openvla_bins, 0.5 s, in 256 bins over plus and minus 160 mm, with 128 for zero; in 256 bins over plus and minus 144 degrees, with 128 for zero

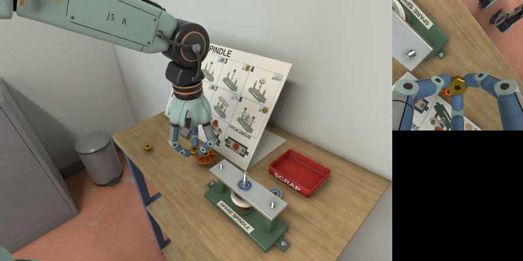R -4 44 560, 8 80 59, -83 -27 48, 21, tips 0 -19 145, 17 9 145, -16 9 145. Base. Camera 486, -9 -80 -59

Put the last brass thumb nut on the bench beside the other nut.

69 144 198 131 159 150 12 128 128 128 128 128 128 128 128 128 128 128 128
